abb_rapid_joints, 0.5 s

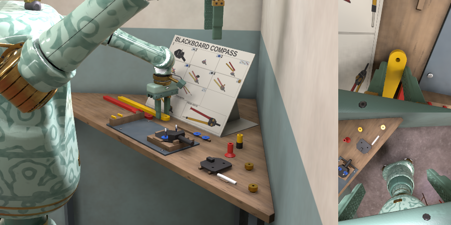R joints 140 17 -105 76 -94 124 -161, 473 -85 444, 0 0 -100, -10 -100 0, 110. L joints 83 70 -101 78 112 -77 -32, 456 522 19, 0 1 -100, -87 -49 0, 27. Torso joints 327. Base. Camera 169 -1223 662, 17 93 -34, 98 -17 0
T_ROB_R: MoveAbsJ [139.8,17.1,-104.9,75.5,-93.7,123.7,-161.3], vmax, fine, tool0;
T_ROB_R: g_MoveTo 110.0;
T_ROB_L: MoveAbsJ [83.1,70.4,-100.9,77.5,111.9,-77.1,-31.6], vmax, fine, tool0;
T_ROB_L: g_MoveTo 27.1;
Set_torso [326.8];
Set_base [0.0,0.0,0.0];

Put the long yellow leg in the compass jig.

T_ROB_L: MoveAbsJ [91.1,75.1,-97.9,88.2,115.3,-90.6,-20.6], vmax, fine, tool0;
T_ROB_L: g_MoveTo 18.8;
Set_base [-0.1,-0.1,0.0];
